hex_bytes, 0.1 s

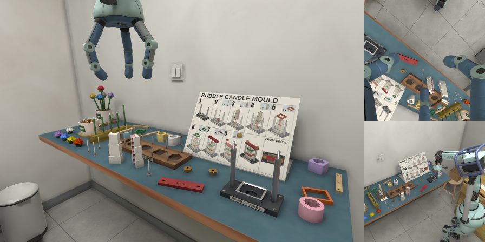R -116 6 417, 0 100 0, -90 0 43, 77, tips 0 -53 146, 38 22 147, -38 22 147. Base. Camera 1174, 0 26 97, 100 2 0

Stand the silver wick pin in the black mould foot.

80080080080080080098C8008338007DA7E98008277E980086182B800
